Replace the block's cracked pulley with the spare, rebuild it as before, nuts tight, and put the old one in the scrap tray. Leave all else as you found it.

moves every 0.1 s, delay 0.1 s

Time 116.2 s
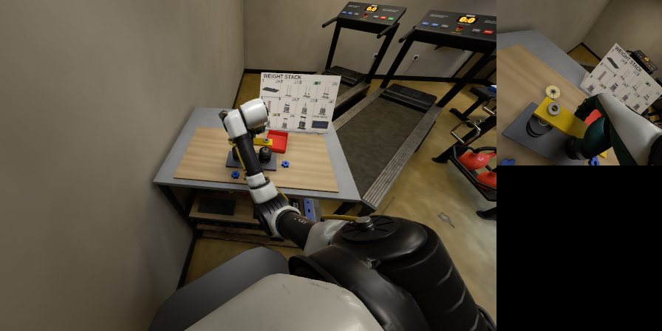C551 R505617382500600500510500599034t514523624i524572625m507572625r490542556l478542551e521618297 E472549

hold
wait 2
R500498498t504530490r499501500
R500500498
R500502498
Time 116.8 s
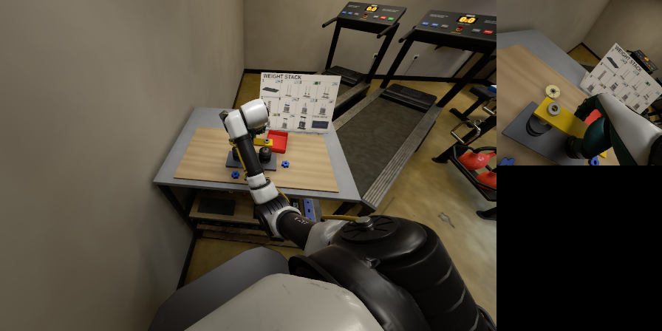C551 R505617381500600500510500599034t515523624i524572625m507572625r490542556l478542551e521618297 E472549

R499503498
R499503499
R499503499
hold
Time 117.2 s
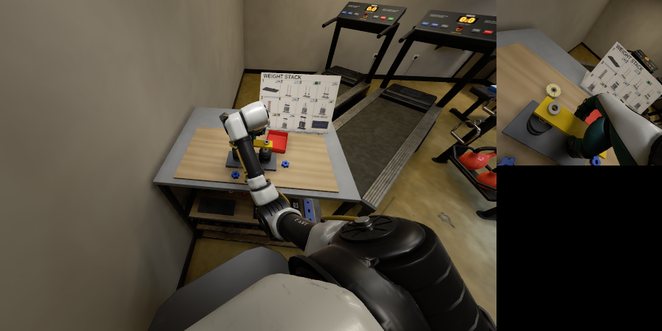C551 R505619381500600500510500599034t515523624i524572625m507572625r490543556l478542551e521619296 E472549

hold
hold
R500502498
R500507498
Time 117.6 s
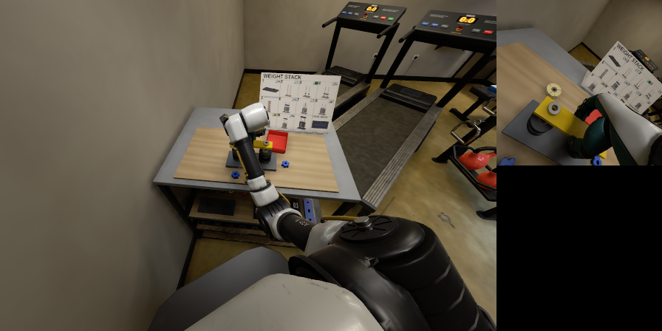C551 R505620381500600500510500599034t515523624i524572625m507572625r490543556l478542551e522619296 E472549

R500513498
R499513499
R499509499
hold
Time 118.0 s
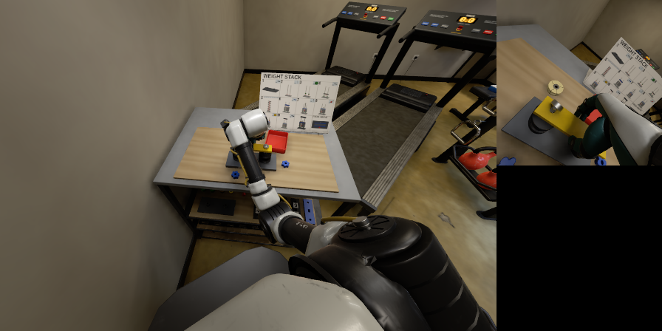C551 R505626381500600500510500599034t515523624i524572625m507572625r490543556l478542551e523621293 E472549

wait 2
Rt501516497i499492499m499492498
Rt499500500i500499500m500499500
Rt500498500i500502500m500502500
R500499498t500496500i500504500m500504500
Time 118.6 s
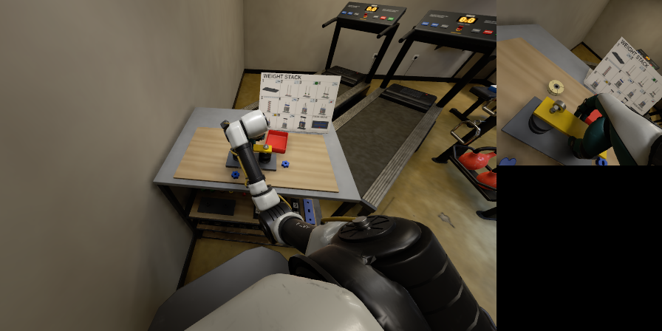C551 R505626381500600500510500599038t515520624i524573625m507573626r490543556l478542551e523621293 E472549

Rt500490500i500510500m500510500r500499502l500499501
Rt500490500i500509500r500499504l500500503
Rt500494500i500505500m500505500l500499503
Rt500499500r500499506l501498506
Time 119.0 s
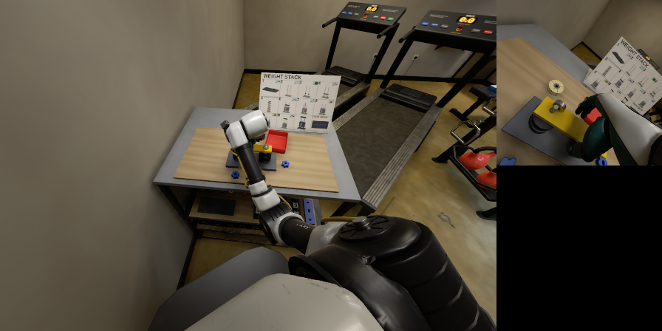C551 R505626381500600500510500599056t515511624i524582625m507582626r490542559l478541554e523621293 E472549

R499493499i500499500
R499483499r500499505l500500503
R499474499l500500502
R499472498
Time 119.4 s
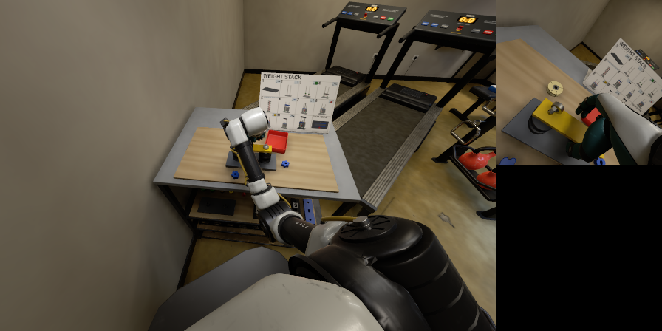C551 R505621381500600500510500599055t515512625i524581625m507582626r490540565l478540558e522619295 E472549

R500479498
R500489499l501500501
R500496499
hold
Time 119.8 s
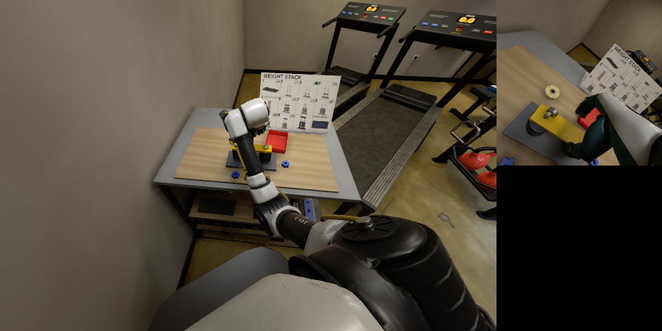C551 R505616381500600500510500599055t515512625i524581625m507582626r490540566l479539560e521618298 E472549

hold
Ri499501500m499499500
Rt500495501i498507501m499488495
Rt500486501i495516501m498470479
Rt500480499i494520499m500465461
Rt500481497i493516497m501476457
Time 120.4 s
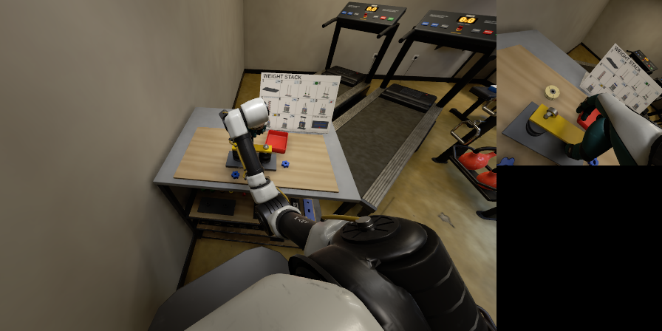C551 R505616381500600500510500599059t515503626i521594627m504560613r490540566l479539560e521618298 E472549

hold
Ri498503499m500499488
Rm500500496
hold
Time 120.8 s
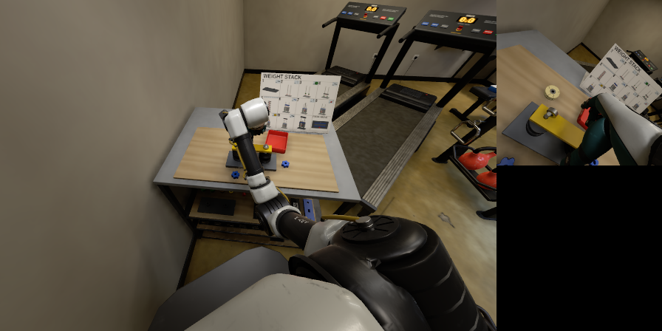C551 R505616381500600500510500599072t515488623i515605624m506544576r490540566l479539560e520618298 E472549

hold
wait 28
R499496498501497498500t501518502i500489502
R498495498502493496500
R497494497504489494500t500516501i500485501
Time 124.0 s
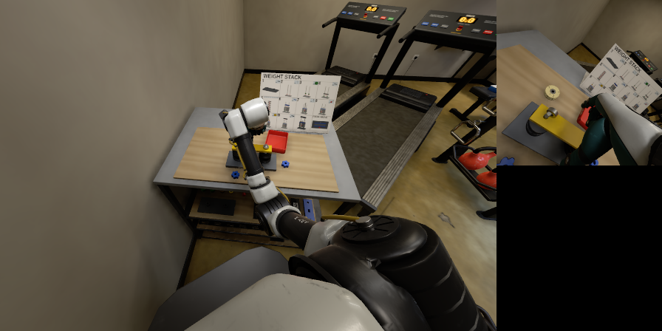C551 R505616381502600501508499600061t515496624i515599625m506544575r490540566l479539560e520618298 E472549

R496494497505486493500t500512500i500489500
R495494496506484492500t500514500i500490500
R493495496506484492500t500508500i500490500
R492495496506483491500t500505500i500489500
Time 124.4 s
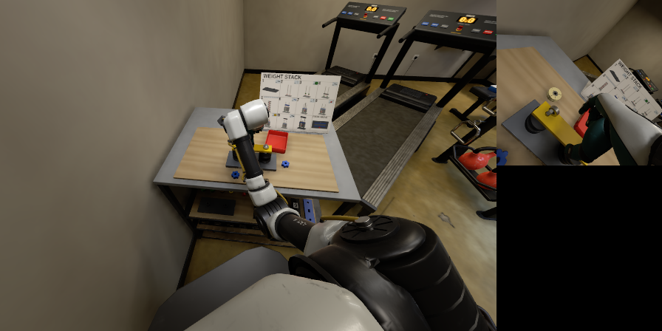C551 R504614381510599509488492599036t515514625i515585626m506544575r490540566l479539560e519619295 E472549

R492495496506483491500t500502500i500496500
R491496496506483492500i500496500
R490498495506484492500t500503500
R490498495506484492500t500505499i500491498m500500499l500500499
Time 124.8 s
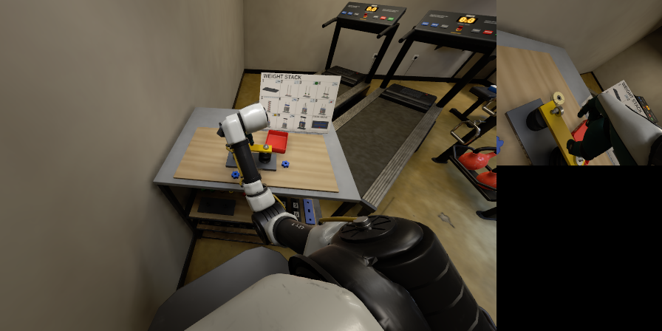C551 R501613380519596520465487593029t515517625i515577626m506544575r490540566l479539560e517621291 E472549

R490498495506484492500t500500499i500498500l501500500
R490498495506484492500t499500500l501500500
R490499495506484491500t500499501
R490499495506483492500
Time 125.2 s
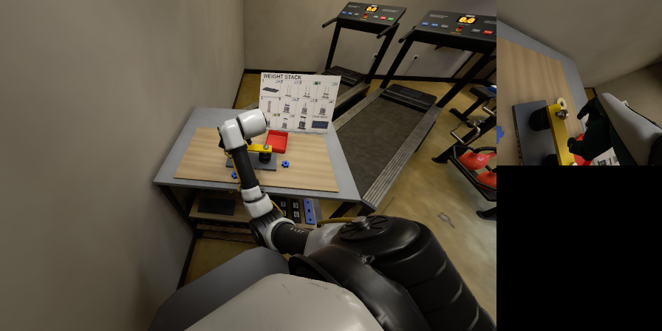C551 R497613380524591533443485581026t515518624i515574626m506544574r490540566l479539559e515622287 E472549

R490500495506483492500
R491500495506484492500
R491501495506484492500
R491501495506484492500
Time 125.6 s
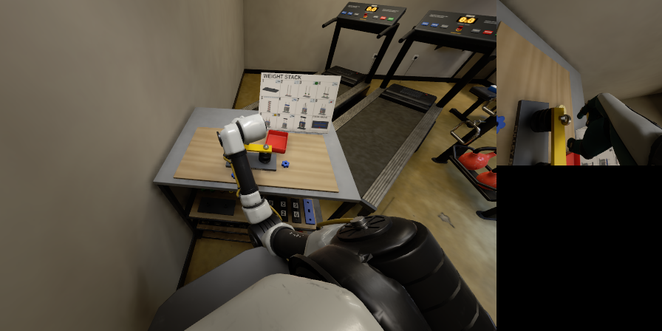C551 R494613379525585546425487565026t515519625i515575626m506544574r490540566l479539559e515624284 E472549

R492501496506483492500
R493501496506483492500
R495502496506484491500
R496502496506484491500
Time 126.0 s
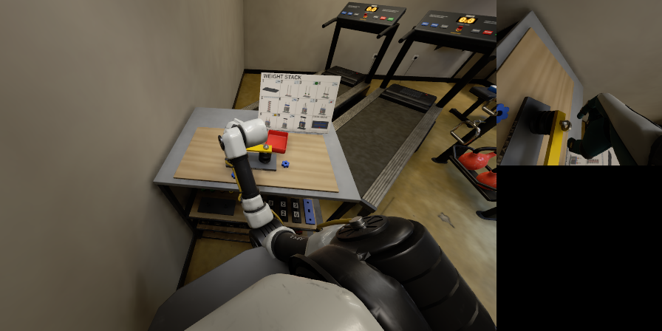C551 R491614378522578558411492545026t515519625i515575626m506544574r490540566l479539559e517625282 E472549

R497502497506484492500
R498501498505487494500
R499501498503490495500
hold
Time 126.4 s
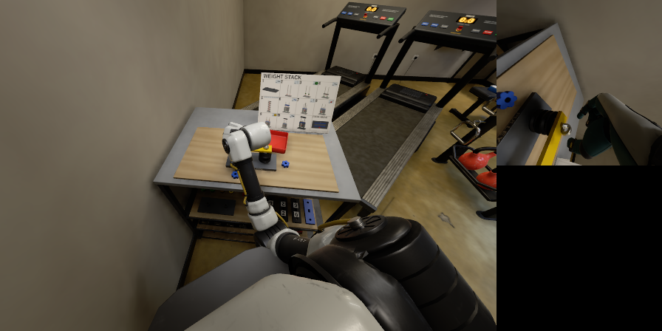C551 R489615378517571568403499526026t515519625i515575626m506544574r490540566l479539559e520626281 E472549

hold
hold
R500503503
R502508507
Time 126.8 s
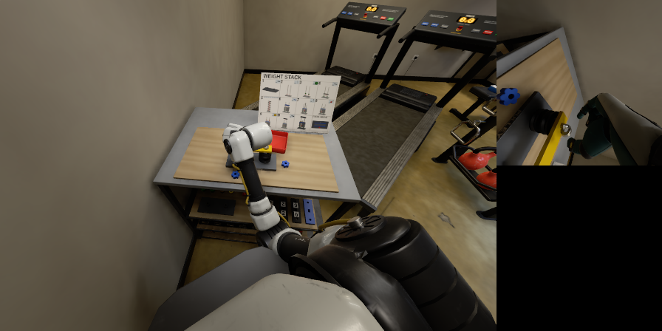C551 R489616378516571569403500523026t515519625i515575626m506544574r490540566l479539559e521626282 E472549

R503513510
R503513511
R502511510
R501508507
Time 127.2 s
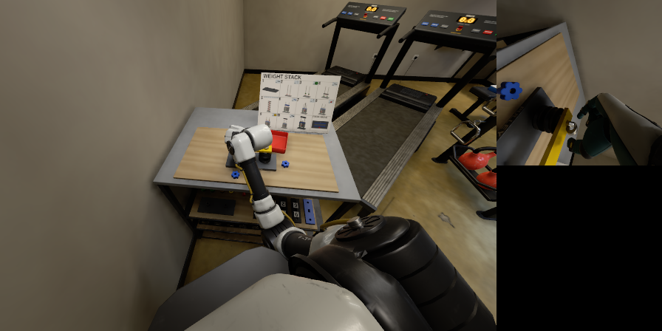C551 R491621383517571568403500523026t515519625i515575626m506544574r490540566l479539559e525627283 E472549

R500505504
R500503502
hold
hold
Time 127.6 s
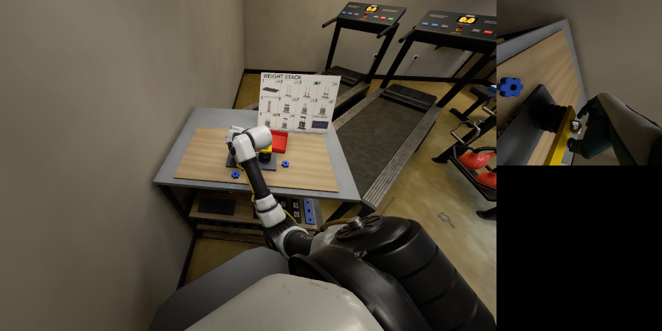C551 R491623384517571569403500523026t515519625i515575626m506544574r490540566l479539559e527627284 E472549

hold
Rt500508500i500493500
Rt500514500i500487500
Rt500505499i500494499
Rt500507498i500493498m500500499r500500499l500500499
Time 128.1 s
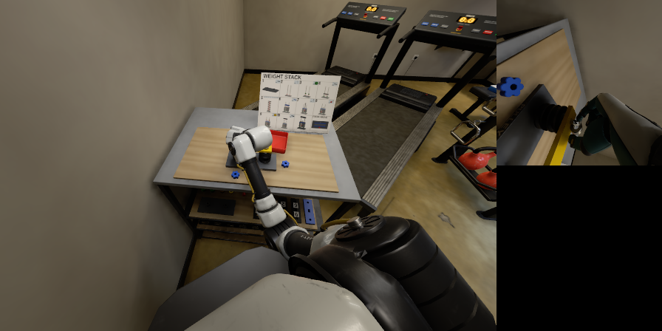C551 R491623384517571569403500523012t515528625i515566626m506544574r490540566l479539559e527627283 E472549

Rt500511497i501489497m500500497r500500497l500500497
Rt501513497i502488497
Rm500500497r500500497
Ri501489497m500500497r500500497l501501498
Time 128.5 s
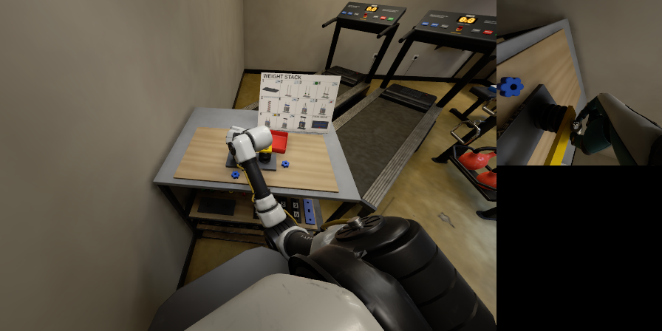C551 R491623384517571569403500523009t515530624i516564625m506544571r490540563l479539557e527627283 E472549

Rm500500497l501501498
Rm500500497r500500497l501501498
Rm500500497r500501497l500500498
hold
Rm500500497r500501497l500500498
